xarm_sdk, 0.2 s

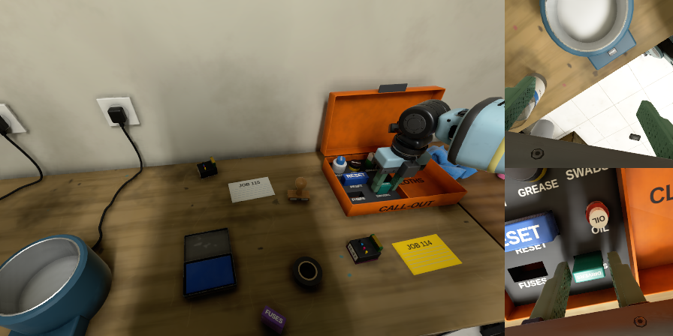R 556 -431 855, 0 0 -100, -3 -100 0, 40. L 341 379 1051, 0 0 -100, -76 -65 0, 110. Base. Head -9 43. Camera 197 -12 1312, 72 -11 -68, -15 -99 0
right.set_servo_cartesian([555.7, -431.1, 855.3, 180.0, -0.2, -1.6])
right.set_gripper_position(312)
left.set_servo_cartesian([340.6, 379.4, 1051.2, -179.9, 0.3, -49.2])
left.set_gripper_position(850)
base.move(0.0, 0.0, 0.0)
head.move(-8.6, 43.0)

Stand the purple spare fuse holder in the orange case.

right.set_servo_cartesian([555.7, -431.1, 860.3, 180.0, -0.2, -1.6])
